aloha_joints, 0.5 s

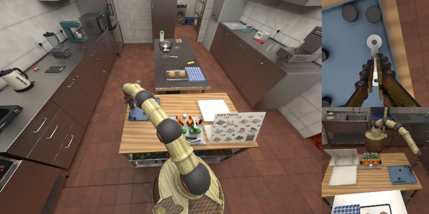R joints -10 61 16 44 0 58 45, 828 136 889, 1 0 -100, 58 82 1, 5. Torso joints 306. Base. Camera 53 162 1791, 57 -26 -78, -42 -91 1
[-0.167, 1.071, 0.279, 0.768, 0.001, 1.005, 0.784, 0.04, 0.306, 0.000, 0.000, 0.000]

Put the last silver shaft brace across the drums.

[-0.108, 0.784, 0.404, 1.039, 0.006, 0.899, 0.689, 0.00, 0.306, 0.000, 0.000, 0.000]
